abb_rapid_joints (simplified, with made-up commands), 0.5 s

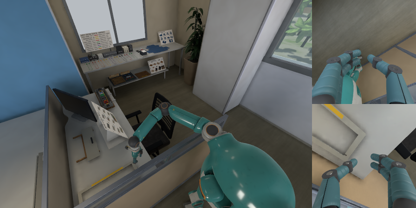R joints 79 74 -82 93 -90 72 -23, 482 -361 865, 1 -5 -100, -50 -86 4, 31, tips 0 -25 146, 12 24 146, -12 23 146. L joints 84 111 -58 112 -67 99 3, 332 444 1119, 1 1 -100, 93 -37 0, 15, tips 0 17 145, 12 -15 146, -12 -16 147. Torso joints 478. Base. Camera 438 131 1815, -17 -73 -66, -97 24 -3
T_ROB_R: MoveAbsJ [78.6,74.0,-82.1,92.9,-90.1,72.4,-23.5], v10, fine, tool0;
T_ROB_R: g_MoveTo 30.8;
T_ROB_R: Set_thumb [0.0,-24.5,145.7];
T_ROB_R: Set_index [11.5,23.6,146.3];
T_ROB_R: Set_middle [-11.5,23.0,146.3];
T_ROB_L: MoveAbsJ [84.0,111.1,-57.8,111.6,-67.0,98.7,3.3], v10, fine, tool0;
T_ROB_L: g_MoveTo 15.3;
T_ROB_L: Set_thumb [0.0,16.8,145.2];
T_ROB_L: Set_index [11.5,-15.1,146.3];
T_ROB_L: Set_middle [-11.5,-16.0,146.8];
Set_torso [478.3];
Set_base [0.0,0.0,0.0];

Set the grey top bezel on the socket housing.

T_ROB_R: MoveAbsJ [80.1,61.2,-81.0,68.4,-89.1,74.4,-71.8], v200, fine, tool0;
T_ROB_R: Set_thumb [0.0,-24.6,145.6];
T_ROB_R: Set_index [11.5,23.7,146.2];
T_ROB_R: Set_middle [-11.5,23.2,146.3];
T_ROB_L: g_MoveTo 15.5;
T_ROB_L: Set_thumb [0.0,16.9,146.0];
T_ROB_L: Set_index [11.5,-15.2,146.2];
T_ROB_L: Set_middle [-11.5,-16.6,147.1];
Set_base [-0.2,-0.1,0.0];
